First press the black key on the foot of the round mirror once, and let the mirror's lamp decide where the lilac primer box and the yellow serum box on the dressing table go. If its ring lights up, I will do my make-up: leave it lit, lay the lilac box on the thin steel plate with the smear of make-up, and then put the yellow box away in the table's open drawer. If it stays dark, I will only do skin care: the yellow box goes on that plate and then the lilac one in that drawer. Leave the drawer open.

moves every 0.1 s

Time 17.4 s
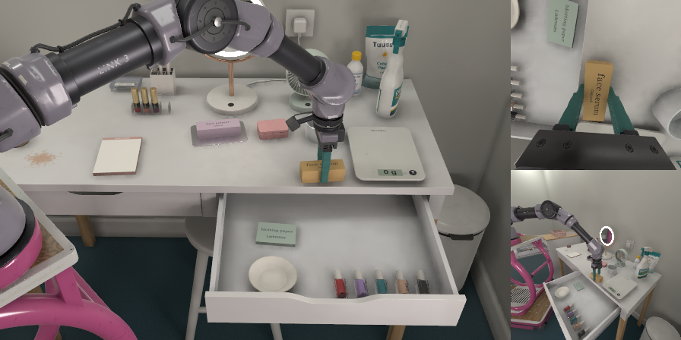C540 R539713503500600500491500600039e474591459

hold
R499497500500500500496
R499492500
R499485500
R499480500
R499479499
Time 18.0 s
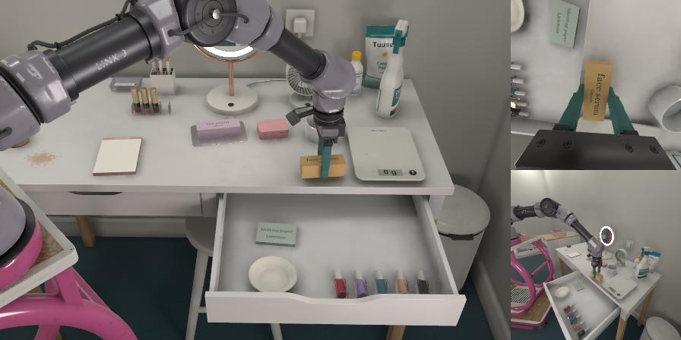C540 R539708503500600500491500600039e474587459

R499482499
R499487500
hold
R500497500
hold
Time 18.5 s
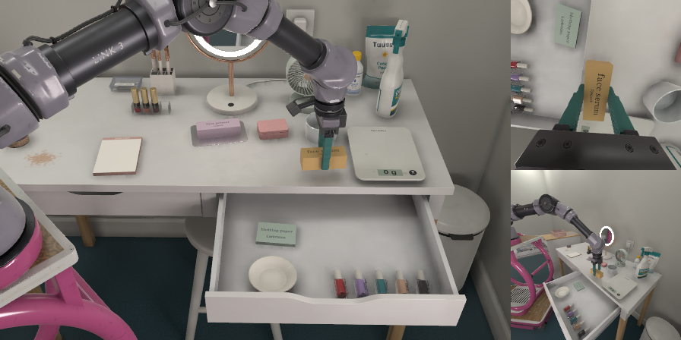C540 R539703503500600500491500600039e473583459

hold
R503495490500501500500
R508492479
R515490467500502500500
R519491458500503500500
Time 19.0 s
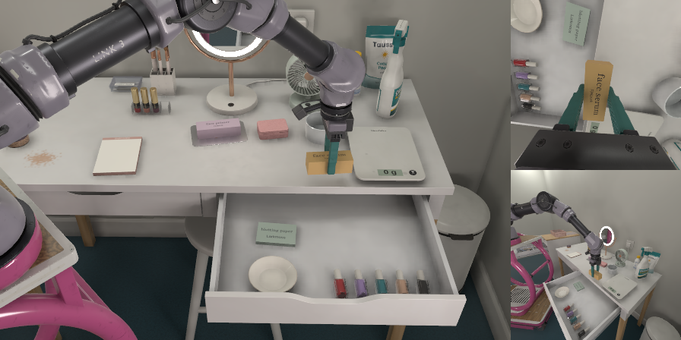C540 R542701497500600500492500600039e476579455

R521492452500504500500
R520496452500504500500
R519505456500504500500
R517516462500503500500
R511528475
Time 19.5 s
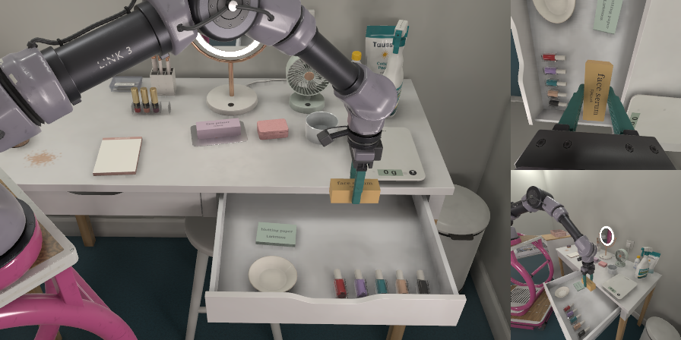C540 R554702472500600500500500600039e485578442

R505536488
R500541496
R499541499
R499540500
R499537500
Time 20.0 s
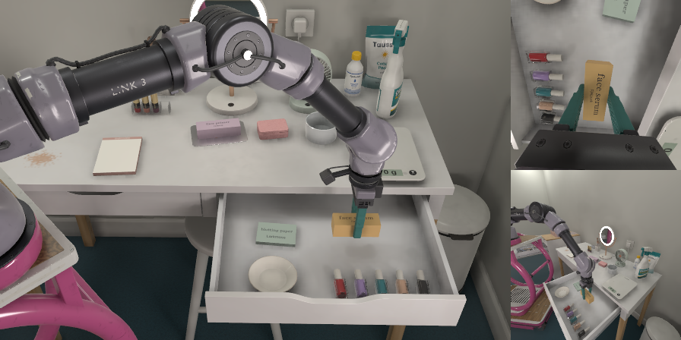C540 R556726467500600500500500600039e489596441

R499530500
R499522501
R499513501
R499507500500500500529
R499503500
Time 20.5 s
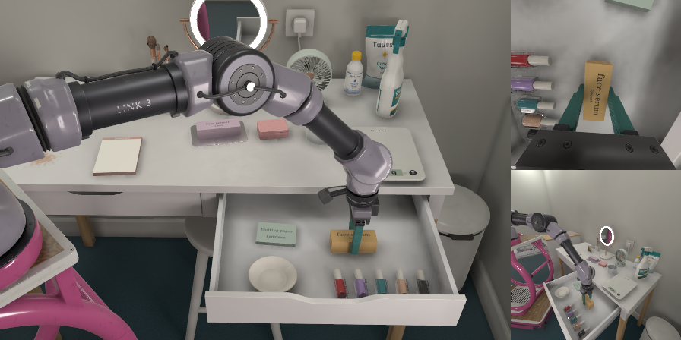C540 R556737467500600500500500600039e490608441

hold
hold
hold
hold
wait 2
R499487500
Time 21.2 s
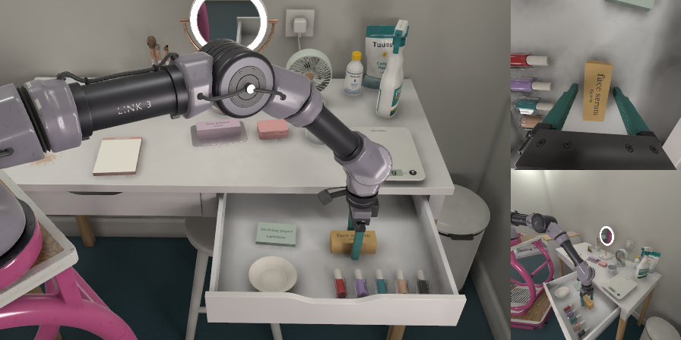C540 R556738467500600500500500600068e490608441

R499474500
R500459500
R499451499
R499446496
R498447492
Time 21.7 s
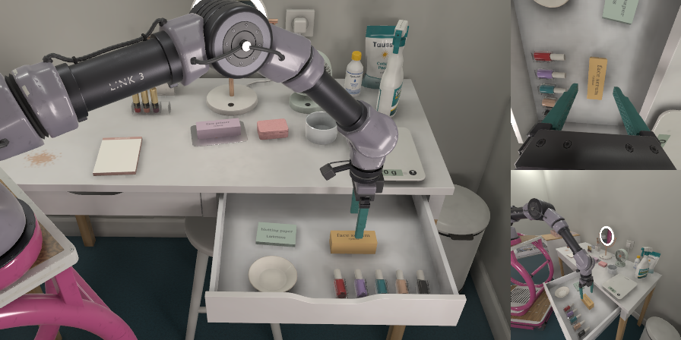C540 R556719467500600500500500600068e488588441

R499451488
R499458488
R499469490
R498480494
R499490497
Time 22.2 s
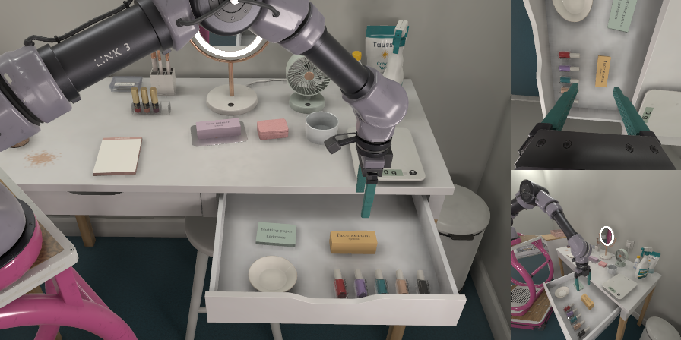C540 R556698461500600500500500600068e486571437

R499496499
hold
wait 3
R498498501
hold
hold
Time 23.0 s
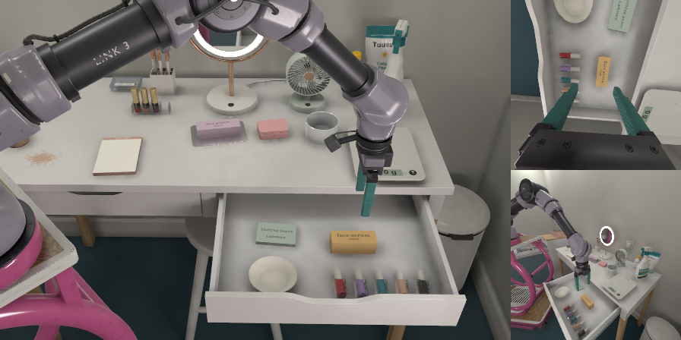C540 R556697461500600500500500600068e486571437

hold
hold
hold
hold
hold
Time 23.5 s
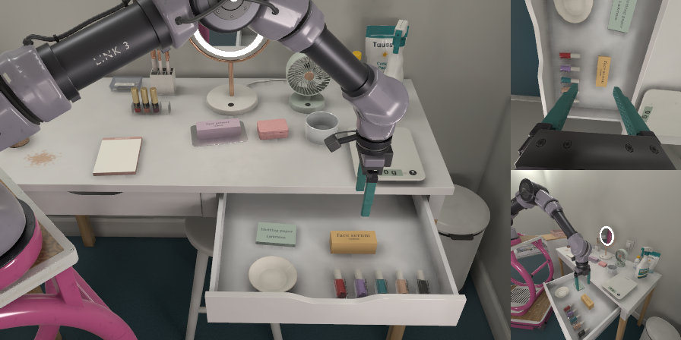C540 R556697461500600500500500600068e485571437

hold
hold
hold
hold
hold
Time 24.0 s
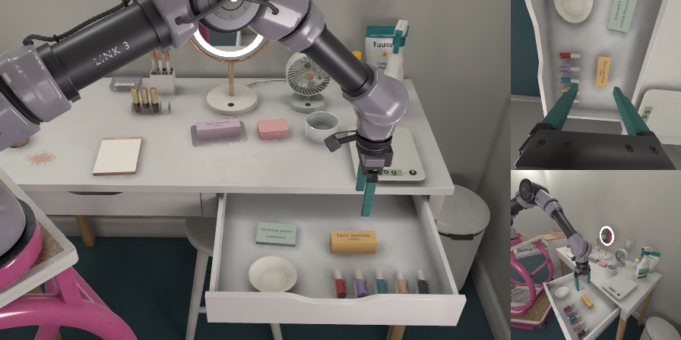C540 R556697461500600500500500600068e485571437

done
